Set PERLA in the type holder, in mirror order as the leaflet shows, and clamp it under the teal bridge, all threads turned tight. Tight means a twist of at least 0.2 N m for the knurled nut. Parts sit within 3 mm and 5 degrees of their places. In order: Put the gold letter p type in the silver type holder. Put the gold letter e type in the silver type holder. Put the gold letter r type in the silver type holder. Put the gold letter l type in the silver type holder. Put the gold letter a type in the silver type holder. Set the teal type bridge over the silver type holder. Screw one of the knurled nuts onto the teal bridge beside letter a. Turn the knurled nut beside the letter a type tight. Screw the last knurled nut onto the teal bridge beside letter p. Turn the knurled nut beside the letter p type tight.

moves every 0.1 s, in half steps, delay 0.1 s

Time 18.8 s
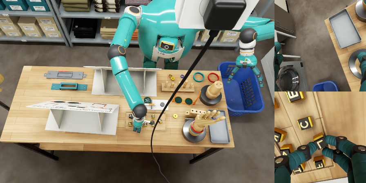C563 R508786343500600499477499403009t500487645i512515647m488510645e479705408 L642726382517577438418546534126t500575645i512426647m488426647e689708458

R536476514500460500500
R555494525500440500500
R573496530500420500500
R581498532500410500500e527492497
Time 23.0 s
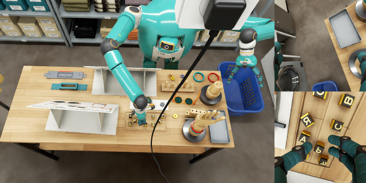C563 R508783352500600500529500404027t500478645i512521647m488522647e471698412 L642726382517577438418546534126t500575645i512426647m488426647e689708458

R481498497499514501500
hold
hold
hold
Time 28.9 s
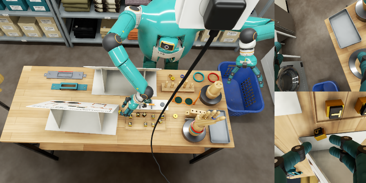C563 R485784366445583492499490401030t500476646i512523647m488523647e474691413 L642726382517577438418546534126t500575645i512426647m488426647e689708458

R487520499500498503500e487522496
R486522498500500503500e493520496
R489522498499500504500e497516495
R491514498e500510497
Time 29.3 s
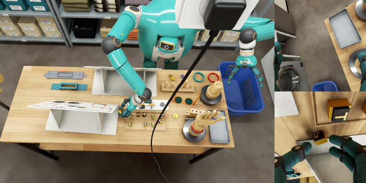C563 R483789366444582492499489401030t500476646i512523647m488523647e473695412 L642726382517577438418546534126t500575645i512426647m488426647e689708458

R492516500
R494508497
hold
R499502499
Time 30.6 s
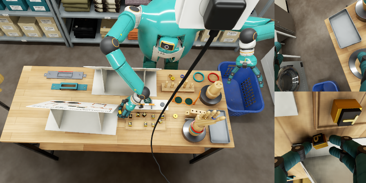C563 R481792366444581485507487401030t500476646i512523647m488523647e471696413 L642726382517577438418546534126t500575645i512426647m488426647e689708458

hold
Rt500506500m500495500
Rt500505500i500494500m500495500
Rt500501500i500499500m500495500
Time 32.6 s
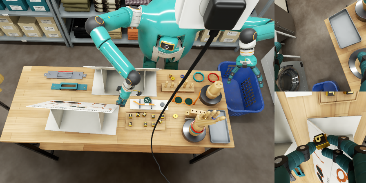C563 R479757370472596495494493400013t500485645i512519647m488509644e455680428 L642726382517577438418546534126t500575645i512426647m488426647e689708458

R398470509501548463500
R397480507497556470500
R398488506498562482500
R398492506498564490500
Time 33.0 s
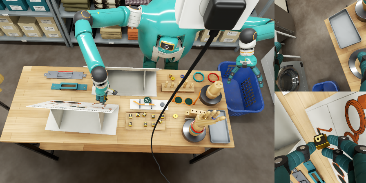C563 R458752372498600501456500410013t500485645i512519647m488509644e438684442 L642726382517577438418546534126t500575645i512426647m488426647e689708458

R400498507499568499500e480504525
R398504509500570500500
R400506510500570503500i500487495
R400514518499568501500
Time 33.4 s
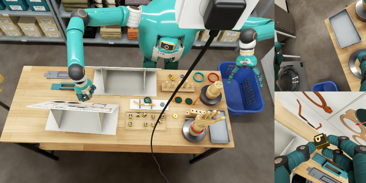C563 R435751373501600500417501445013t500485645i512519647m488509644e433687448 L642726382517577438418546534126t500575645i512426647m488426647e689708458

R405524525496564499500
R411536533490560496500
R422546540484554494500
R433556548481546491500
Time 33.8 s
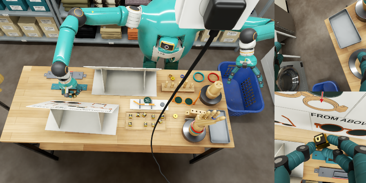C563 R415758379502600494401502490013t500485645i512519647m488509644e427691454 L642726382517577438418546534126t500575645i512426647m488426647e689708458

R449568551478538488500
R462578549477528490500
R474582544477516490500
R486578536478506491500
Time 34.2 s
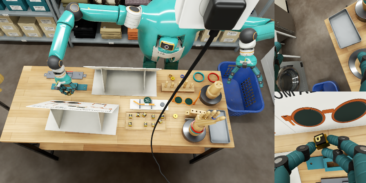C563 R404774389507597477402510515013t500485645i512519647m488509644e420697471 L642726382517577438418546534126t500575645i512426647m488426647e689708458

R493568526483502495500
R497552516489500498500
R499536507494500497500
R501520501t500507498i500486495
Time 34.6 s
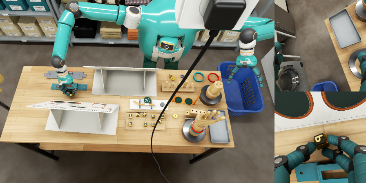C563 R403787394510594466402516515013t500485645i512519647m488509644e418700478 L642726382517577438418546534126t500575645i512426647m488426647e689708458

R500508500
R500500500499500501500
hold
hold
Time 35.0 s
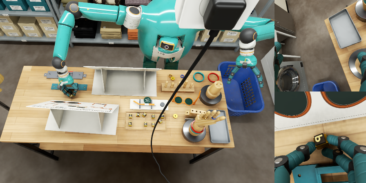C563 R403789394510593465402516515013t500484645i512519647m488509644e418701478 L642726382517577438418546534126t500575645i512426647m488426647e689708458

R500502500497500500500
R500506500489500501500
R500510500485500502500
R500510500485500502500
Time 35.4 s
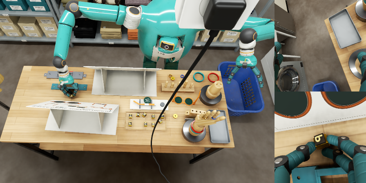C563 R403790394510591460402516514013t500484645i512519647m488509644e418701479 L642726382517577438418546534126t500575645i512426647m488426647e689708458

R500508500490500502500
R500506500
R500504500
R500502500
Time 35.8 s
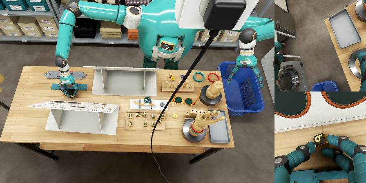C563 R403792394509589455402516513013t500484645i512519647m488509644e418701481 L642726382517577438418546534126t500575645i512426647m488426647e689708458

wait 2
R500502500
hold
R500502500
hold
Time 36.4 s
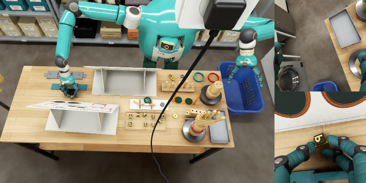C563 R403792394509589455402516513013t500484645i512519647m488509644e418701481 L642726382517577438418546534126t500575645i512426647m488426647e689708458

hold
hold
R500502500
R500504500
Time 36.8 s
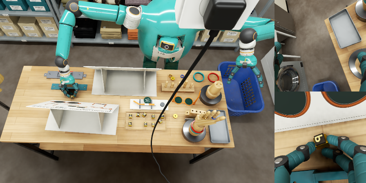C563 R403792394509589455402516513013t500484645i512519647m488509644e418701481 L642726382517577438418546534126t500575645i512426647m488426647e689708458

hold
hold
R500500500
hold
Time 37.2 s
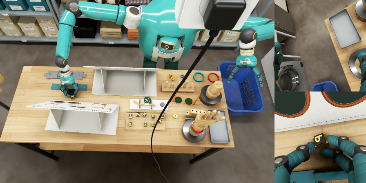C563 R403792394508589455402516513013t500484645i512519647m488509644e418701481 L642726382517577438418546534126t500575645i512426647m488426647e689708458

hold
hold
Rt500506498i500489496
R500502500t500503499i500495498
Rt500499500i500501500
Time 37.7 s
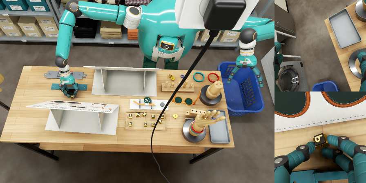C563 R403792394509589455402516513013t500484646i512519647m488509644e418701481 L642726382517577438418546534126t500575645i512426647m488426647e689708458

R500504500t500498500i500502500m500502500
Rt500497500i500503500m500504500
Rt500496500i500504500m500506501
Rt500493500i500506500m500512503
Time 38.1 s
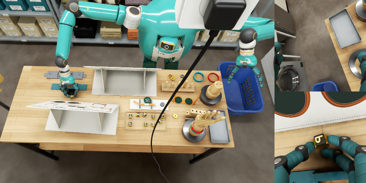C563 R403792394509589455402516513016t500482646i512521647m488509643e418701481 L642726382517577438418546534126t500575645i512426647m488426647e689708458

R500500500i500502500m500516504
Rm500519505
Rm500519504
Rm500519504
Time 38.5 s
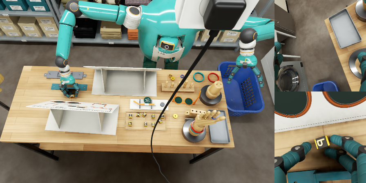C563 R403792394509589455402516513028t500475646i512525647m488516644e418701481 L642726382517577438418546534126t500575645i512426647m488426647e689708458

Rm500519504
Rm500518504
R496506504m500518505
R496504504m500518505
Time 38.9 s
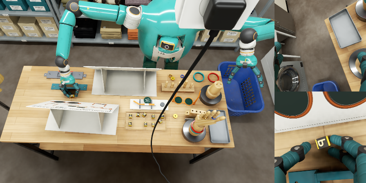C563 R403792394509589455402516513031t500475646i512524647m488521645e418701481 L642726382517577438418546534126t500575645i512426647m488426647e689708458

R497504506m500518505
R497504506m500517504
R495496506
R493486505
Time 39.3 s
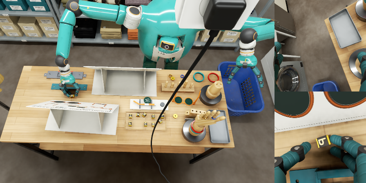C563 R403791394508589455402516513033t500475646i512524647m488526647e418701482 L642726382517577438418546534126t500575645i512426647m488426647e689708458

R497472500503492503500m500511501
R503460494506482508500m500497499
R501466490518466516500m500488498
R499482489531450522500m500487498
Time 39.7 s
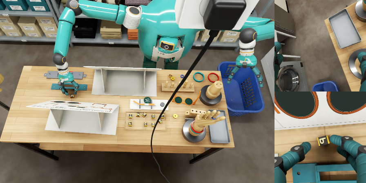C563 R403784394508591460401511504038t500475646i512524647m488536649e418701484 L642726382517577438418546534126t500575645i512426647m488426647e689708458

R501494484541440523500m500491498
R499500483545440522500
R501504487536454516500
R501506493523472510500m500499500
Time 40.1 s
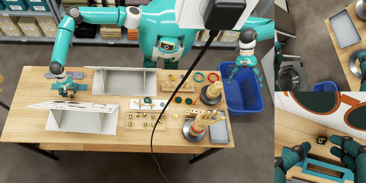C563 R403783392503600491407500463033t500475646i512524647m488525647e420700467 L642726382517577438418546534126t500575645i512426647m488426647e689708458

R500504497514486505500
hold
hold
R500508497t500502500i500498500m500498500
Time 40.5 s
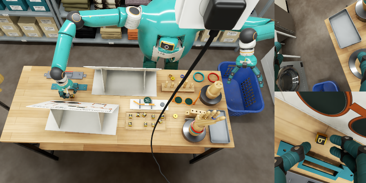C563 R403784391500600500411500454033t500475646i512524647m488524647e422700459 L642726382517577438418546534126t500575645i512426647m488426647e689708458

R500516494499504501500t500504499i500496499m500497499
R500522494t500501500i500499500m500499500
R500526494500504500500i500499500m500499500
R500524497
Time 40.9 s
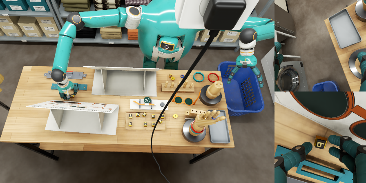C563 R403788390500600500410500456028t500477645i512522647m488523646e423701458 L642726382517577438418546534126t500575645i512426647m488426647e689708458

R500520500
R500514500
R500510500
hold
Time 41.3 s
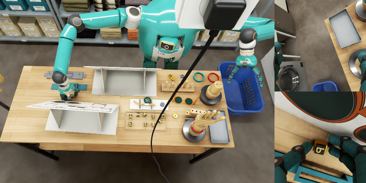C563 R403792390500600500410500457029t500477646i512522647m488522647e423703456 L642726382517577438418546534126t500575645i512426647m488426647e689708458

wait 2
Rt500505500i500495500m500495500
hold
Rt500505500i500494500m500495500
Rt500501500i500499500m500499500
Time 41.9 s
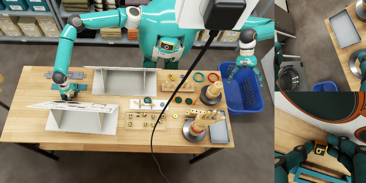C563 R403792390500600500410500457021t500480646i512518647m488518647e423703456 L642726382517577438418546534126t500575645i512426647m488426647e689708458

Rt500504498i500498499m500498499
Rt500507497i500496498m500495498
R500496500
R500486500m500494498
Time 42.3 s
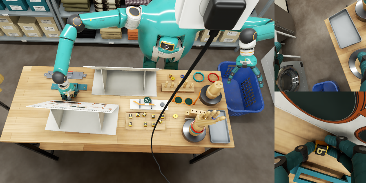C563 R403792390500600500410500457017t500483645i512515646m488518647e423703456 L642726382517577438418546534126t500575645i512426647m488426647e689708458

R499472501500502500500t500504499
R497458506500506500500m500493498
R491458516497518500500
R478470534496538499500
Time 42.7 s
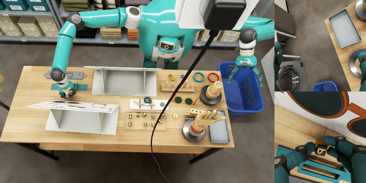C563 R402785391500600499408500461016t500483645i512513645m488518647e422701458 L642726382517577438418546534126t500575645i512426647m488426647e689708458

R465484552494560497500
R453494568493578496500
R449498575491588495500
R449500578491592495500
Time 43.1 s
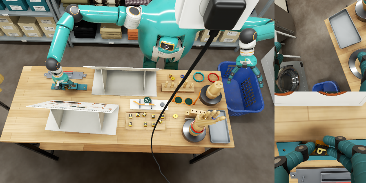C563 R393782403500600494400501509016t500483645i512513645m488518647e419700471 L642726382517577438418546534126t500575645i512426647m488426647e689708458

R449500578491592492500
R448500577491592489500
R449500575491588489500e501508565
R451500569491580489500e502510558
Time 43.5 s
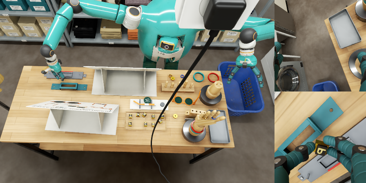C563 R382782420500599486430510571016t500483645i512513645m488518647e418700487 L642726382517577438418546534126t500575645i512426647m488426647e689708458

R462506555492566491500
R474512538495544493500
R487516521498524496500
R495514506
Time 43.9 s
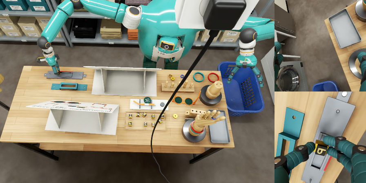C563 R374784431500598481467517593016t500483645i512513645m488518647e418701497 L642726382517577438418546534126t500575645i512426647m488426647e689708458

R499512501
R500504500500500500500
hold
hold
hold
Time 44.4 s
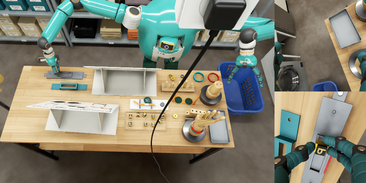C563 R374785431500598481469518594016t500483645i512513645m488518647e418701496 L642726382517577438418546534126t500575645i512426647m488426647e689708458

R500504500501500499500
R500508500504498498500
R499510501506496500500
R499510501504496498500
R500508503
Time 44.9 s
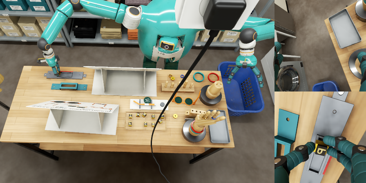C563 R374787431501599484468516594016t500483645i512513645m488518647e418701494 L642726382517577438418546534126t500575645i512426647m488426647e689708458

R500508503503500500500
hold
R500502503507500501500
R500502500516500501500
